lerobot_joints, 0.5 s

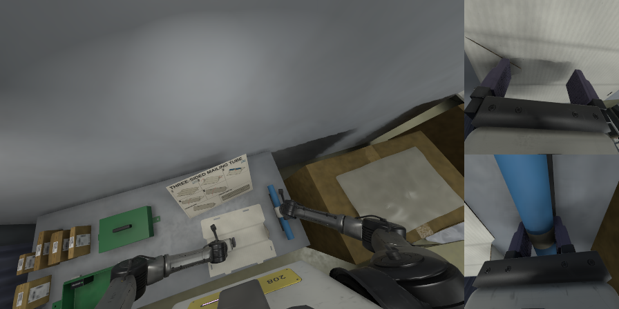R joints -5 42 -59 86 21 -48 50, 175 -299 25, 0 0 -100, 3 -100 0, 37. L joints 15 23 -104 86 10 -51 98, 98 59 29, 0 -16 -99, -1 -99 16, 94. Torso joints 675. Base. Camera 215 -15 999, 36 -10 -93, -27 -96 0
{"right_j1.pos": -5.3, "right_j2.pos": 42.3, "right_j3.pos": -58.6, "right_j4.pos": 85.9, "right_j5.pos": 21.3, "right_j6.pos": -47.8, "right_j7.pos": 50.1, "right_grip.pos": 39, "left_j1.pos": 15.3, "left_j2.pos": 23.0, "left_j3.pos": -103.9, "left_j4.pos": 85.7, "left_j5.pos": 9.5, "left_j6.pos": -51.2, "left_j7.pos": 97.8, "left_grip.pos": 100, "t1.pos": 675.1, "forward.pos": 0.0, "left.pos": 0.0, "turn_left.pos": 0.0}

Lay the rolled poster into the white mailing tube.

{"right_j1.pos": -5.3, "right_j2.pos": 44.0, "right_j3.pos": -59.2, "right_j4.pos": 89.2, "right_j5.pos": 21.4, "right_j6.pos": -49.3, "right_j7.pos": 51.5, "right_grip.pos": 33, "left_j1.pos": 15.8, "left_j2.pos": 26.0, "left_j3.pos": -103.7, "left_j4.pos": 92.6, "left_j5.pos": 9.4, "left_j6.pos": -57.6, "left_j7.pos": 97.8, "left_grip.pos": 100, "t1.pos": 676.1, "forward.pos": 0.0, "left.pos": 0.1, "turn_left.pos": 0.0}
